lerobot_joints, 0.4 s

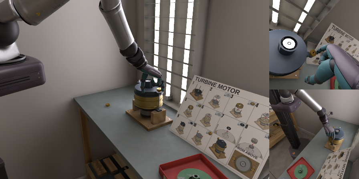R joints 52 64 41 97 62 -37 -75, 576 -235 207, 0 0 -100, 77 -64 0, 53, tips 15 3 125, 14 99 124, 6 44 74, -10 40 66, -21 39 59. Torso joints 902. Base. Camera -192 -754 572, 72 59 -37, 63 -78 -1
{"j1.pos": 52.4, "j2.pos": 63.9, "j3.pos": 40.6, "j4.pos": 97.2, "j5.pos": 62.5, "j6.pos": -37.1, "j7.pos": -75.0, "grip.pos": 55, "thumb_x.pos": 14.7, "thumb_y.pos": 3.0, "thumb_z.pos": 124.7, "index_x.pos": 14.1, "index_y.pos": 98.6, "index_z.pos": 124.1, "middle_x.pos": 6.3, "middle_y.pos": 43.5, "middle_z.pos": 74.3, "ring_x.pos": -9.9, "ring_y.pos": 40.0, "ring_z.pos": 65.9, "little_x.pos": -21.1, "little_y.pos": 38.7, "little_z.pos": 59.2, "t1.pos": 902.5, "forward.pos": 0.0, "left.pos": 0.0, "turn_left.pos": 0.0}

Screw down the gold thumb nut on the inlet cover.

{"j1.pos": 51.4, "j2.pos": 63.8, "j3.pos": 41.1, "j4.pos": 98.9, "j5.pos": 61.6, "j6.pos": -39.0, "j7.pos": -72.5, "grip.pos": 48, "thumb_x.pos": 14.7, "thumb_y.pos": 2.9, "thumb_z.pos": 124.7, "index_x.pos": 15.1, "index_y.pos": 84.6, "index_z.pos": 126.1, "middle_x.pos": 6.4, "middle_y.pos": 43.5, "middle_z.pos": 73.5, "ring_x.pos": -10.0, "ring_y.pos": 40.3, "ring_z.pos": 65.2, "little_x.pos": -20.8, "little_y.pos": 38.8, "little_z.pos": 59.2, "t1.pos": 902.5, "forward.pos": 0.0, "left.pos": 0.1, "turn_left.pos": 0.0}
